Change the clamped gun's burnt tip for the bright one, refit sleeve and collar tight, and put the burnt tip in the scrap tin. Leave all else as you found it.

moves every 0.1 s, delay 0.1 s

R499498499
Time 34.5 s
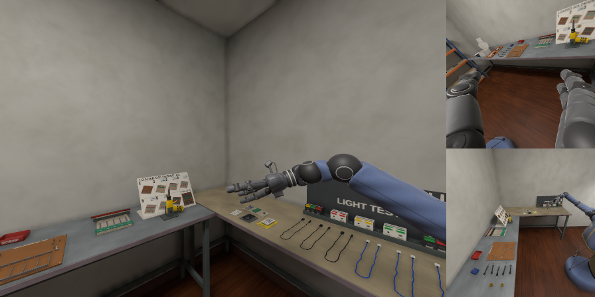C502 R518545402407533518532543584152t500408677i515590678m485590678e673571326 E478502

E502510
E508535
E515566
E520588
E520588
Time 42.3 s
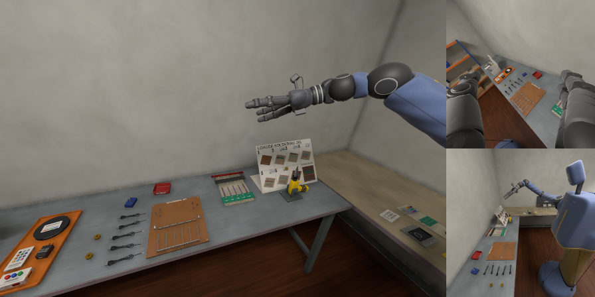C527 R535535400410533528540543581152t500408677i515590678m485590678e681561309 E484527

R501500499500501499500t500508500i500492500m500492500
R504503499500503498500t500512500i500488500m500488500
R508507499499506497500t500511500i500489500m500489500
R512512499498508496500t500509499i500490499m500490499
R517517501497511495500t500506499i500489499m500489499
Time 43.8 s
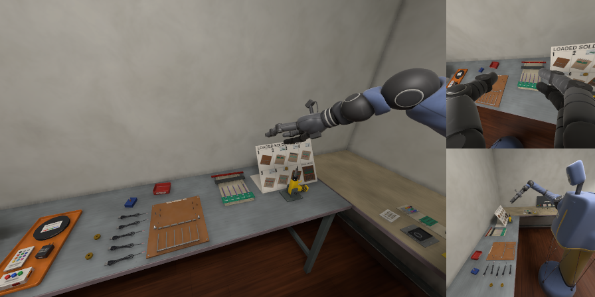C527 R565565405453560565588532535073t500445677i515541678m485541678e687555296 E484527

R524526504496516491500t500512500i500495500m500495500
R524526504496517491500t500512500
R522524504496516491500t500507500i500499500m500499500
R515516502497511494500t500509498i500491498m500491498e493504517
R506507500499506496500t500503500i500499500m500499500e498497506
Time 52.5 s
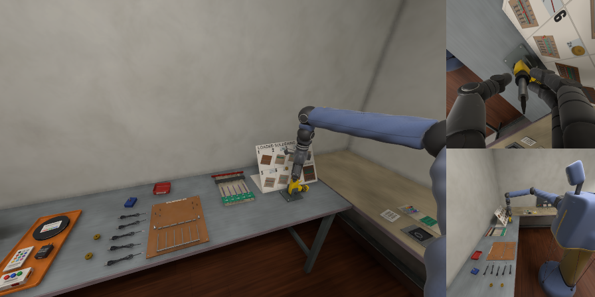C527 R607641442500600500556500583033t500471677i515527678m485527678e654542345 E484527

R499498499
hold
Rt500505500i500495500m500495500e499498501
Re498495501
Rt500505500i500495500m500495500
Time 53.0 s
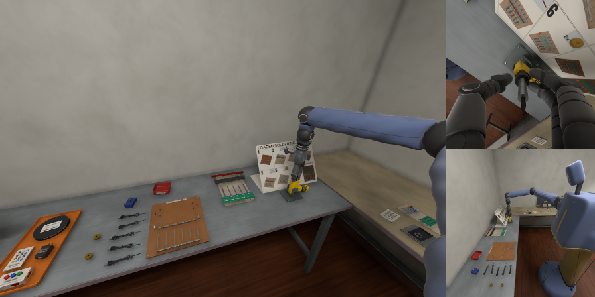C527 R607641442500600500558500581026t500475677i515524678m485524678e654541345 E484527

Rt500505500i500495500m500495500e497494502
Rt500505500i500495500m500499500
Rt500505500i500495500e497494502
Rt500511496i500492497m500491497e497493501
R499498498501499500500t500524488i500482492m500479492
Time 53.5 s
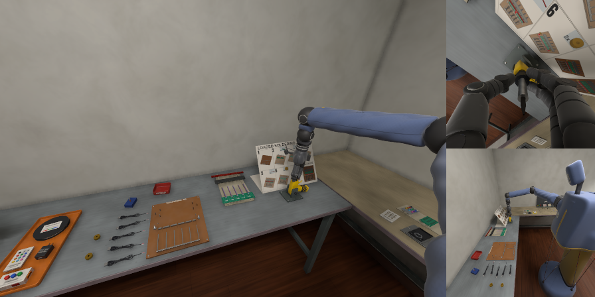C527 R607642442500600500558500581019t500479677i515520678m485522678e653538345 E484527

Rt500526487i500480491m500477491e498496501
R499497499500499500500t500526487i500479491m500477491
R499497499500499500500
R499497499500498500500t500527487i500478491m500476491
R499497499500497500500t500531484i500475489m500474489
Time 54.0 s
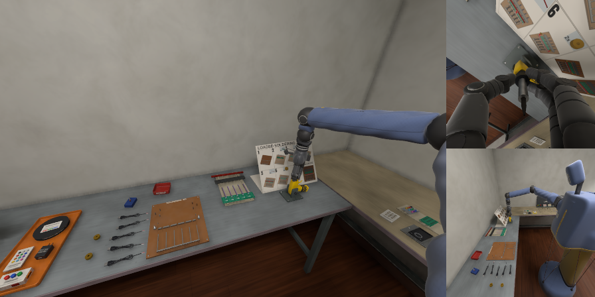C527 R607642442500600501556499583016t500481676i515519677m485520678e653536345 E484527

R499497499500495500500t500534481i500473487m500471487
R499497498500492500500t500536480i500472487m500470487
R499497498500487500500
R500497498500481500500t500535480m500470486
R501497498500472500500i500476489m500469486e497497502
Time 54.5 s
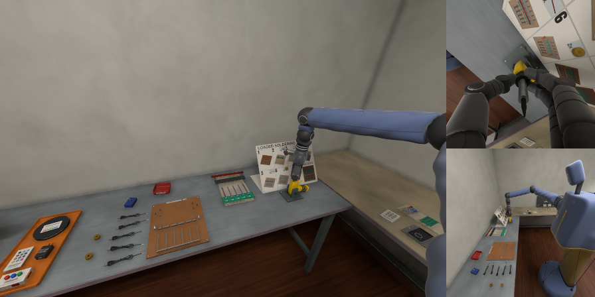C527 R607642441500600501540499592014t500481676i515515676m485520678e653536345 E484527

R501497498499465501500
R501497498499462501500
R501497498500461500500i500478490e497495502
R501497499500461500500t500534481m500470486
R501497499500467500500t500535479i500477489m500468485
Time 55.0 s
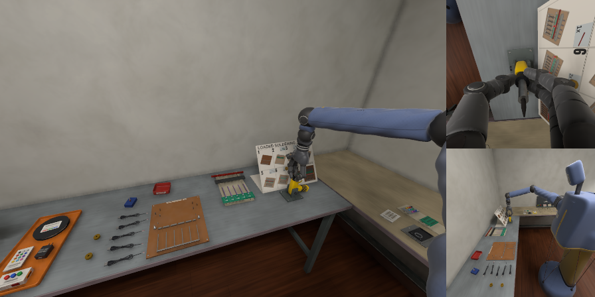C527 R607642441500600501474499597014t500481676i515515676m485520678e653533345 E484527

R501497499500481500500
Rt500535480
hold
hold
R501497500499481500500t500533481i500479490m500471487
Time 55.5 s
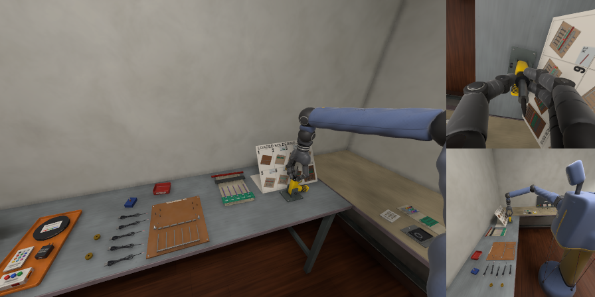C527 R608642441499600501458499591014t500482676i515515676m485521678e653532344 E484527

R502497500499460500500t500528486i500483493m500475490e493494505
R502497500500450500500t500523489i500487495m500479492
R501497500500450500500t500519492i500491497m500483494e493491504
R501497501500449499500t500516493i500492497m500485494
R500497501500450499500t500515494i500493498m500485495
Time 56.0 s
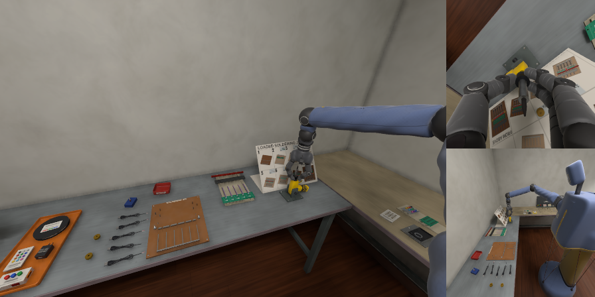C527 R608642442499600500405499532015t500481676i515516677m485521678e651528345 E484527

R500497501500449500500t500514494m500486495e492492505
R500497501500450500500t500514495i500494498
R499497501500450500500t500513495m500487496
R498497500501450499500t500512495i500494498e492492505
R498497500501449499500i500495498m500486495
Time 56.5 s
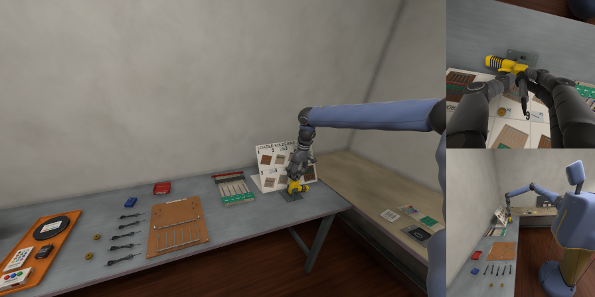C527 R609642442499600499417499445016t500481676i515516677m485521678e649524346 E484527

R497497500500449500500e490489505
R497497500500449500500
R497497499500448500500e490489505
R497497498500447500500
R497497498500447500500i500496499m500488496
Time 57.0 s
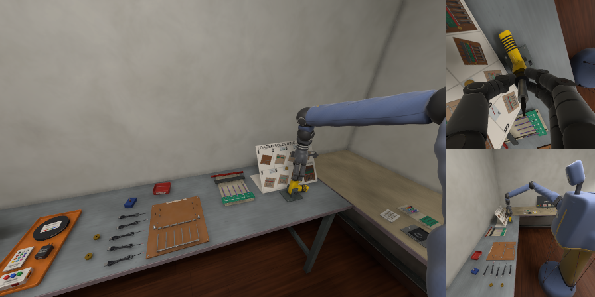C527 R608642443500600499495499400016t500480676i515516677m485520678e645517347 E484527

R497497498501448500500
R497497497500449500500t500513495
R497497496500449500500e498501502
R497497496500449500500e501505501
R498497496500450501500e501505501
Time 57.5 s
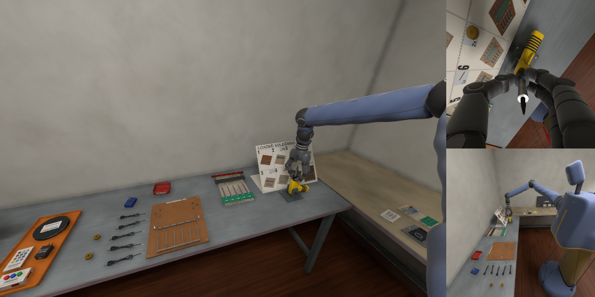C527 R607642443501600500577499436016t500480676i515516677m485520678e644515346 E484527

R498497495500449501500e500503502
R498497495500449500500e500504502
R499498495500450500500e500504502
R499498495500452500500e500505502
R500497495499468500500
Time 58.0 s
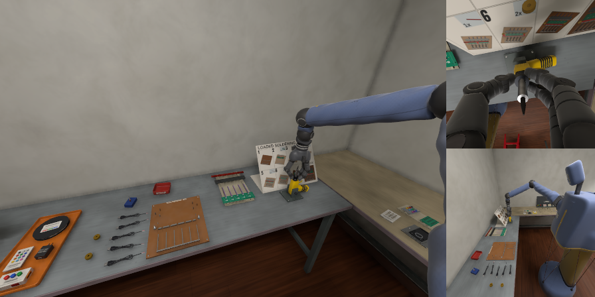C527 R607642442500600501598499520016t500480676i515517677m485520678e645515346 E484527

R500498496499487500500
hold
hold
R500498498500500500500
hold
hold
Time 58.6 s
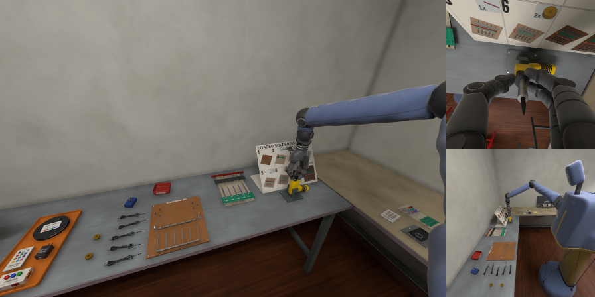C527 R607642442500600501594499533016t500480676i515517677m485520678e644515346 E484527

R500498498
R499498499500500500500
hold
hold
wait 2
R500498497500503500500t500507498i500498499m500494498
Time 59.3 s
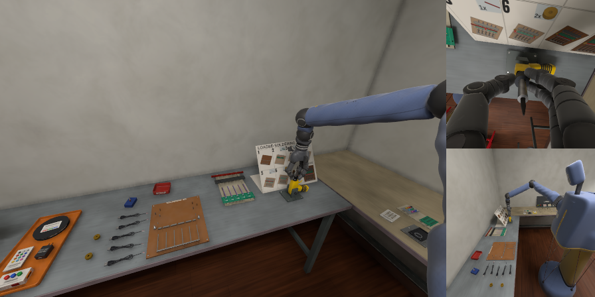C527 R607642443500600501594499533016t500480676i515516677m485521678e644515347 E484527

R500497496500506500500t500499500i500499500m500499500e504511501
R500497497500514500500t500498500i500501500m500501500e505513501
R500498497500522500500t500497500i500503500m500502500
R500498498500535500500t500497500i500504500m500504500
R499498499500546500500t500495500i500507500m500506500
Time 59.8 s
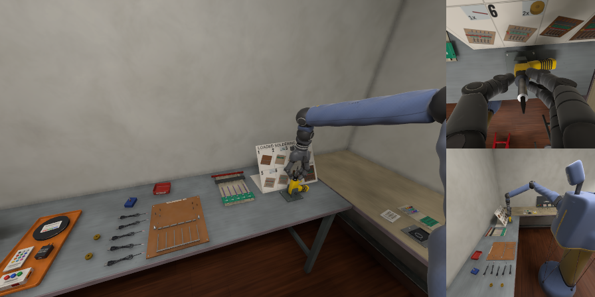C527 R607641442501600501600499501023t500476677i515521678m485524678e646519346 E484527

R500499499500553500500i500507500m500503500e500513505
R500499500500554500500i500505500
R500499500500552500500
R500498500500551500500e501512503
R501498499500551500500
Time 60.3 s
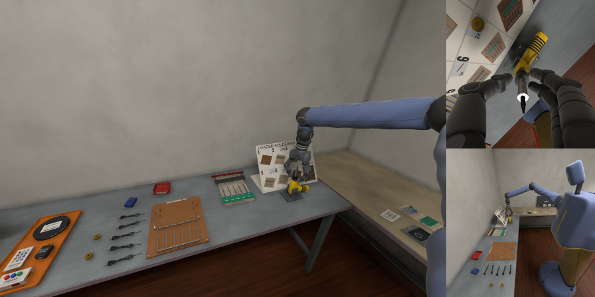C527 R607641443500600500560500420032t500472677i515527678m485527679e648524346 E484527

R501498499500551500500
R500498499500551500500e500509503
R500498499500550499500
R500498498500551499500
R501498498500551500500
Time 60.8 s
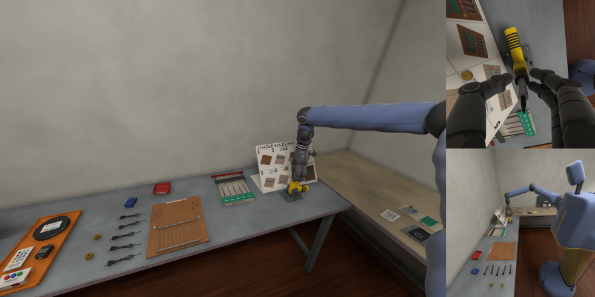C527 R608641443500600499473500404032t500472677i515527678m485527679e650529346 E484527

R501498498500550500500e502510501
R501498498500551500500
R499498497500551499500
R500499497500550499500e501509501
R499498497500550500500
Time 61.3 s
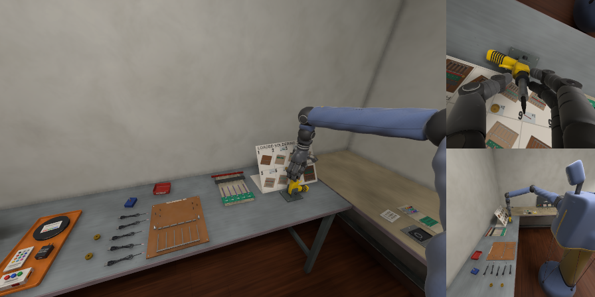C527 R609641442500600499408500462032t500472677i515527678m485527679e652534346 E484527

R499498497500551500500e501506500
R499499497500551500500
R499498498500551500500
R499498497500550500500e501508501
R498498497500550500500
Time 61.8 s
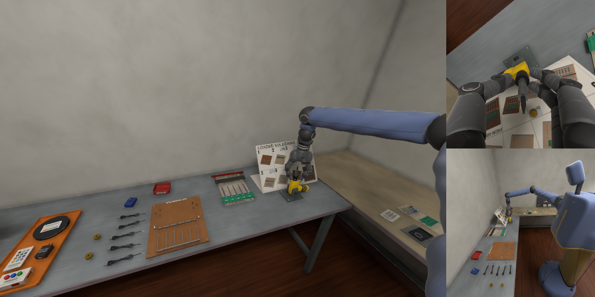C527 R609641442499600500413500550032t500472677i515527678m485527679e653537345 E484527

R497498498500551500500
R498498498500551500500e499505502
R498498498500550500500
R497498499500550500500
R498499498500551499500
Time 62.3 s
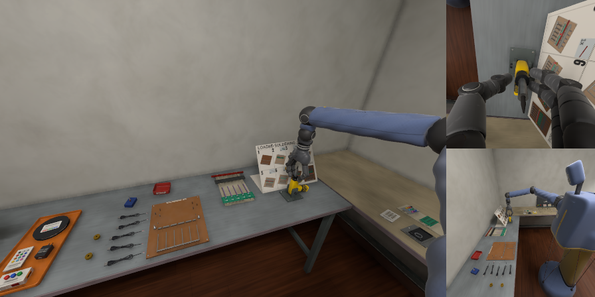C527 R608641441499600500486500599032t500472677i515527678m485527679e654539345 E484527

R498498499500550499500e498505503
R498498499500550500500
R498498500501543500500
R499498499500524500500
R499498498500508500500
